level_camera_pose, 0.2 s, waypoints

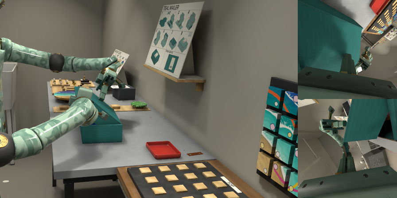R -242 289 1193, -25 0 97, -22 97 -6, 2. L -178 315 1314, -7 58 -81, 47 -70 -54, 0. Base. Camera 468, 1 23 97, 100 -7 0
R440572548475500597478597494002 L456579579493558419547430446000 B500500500

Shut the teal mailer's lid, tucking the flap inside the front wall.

R442581549476500597564576516000
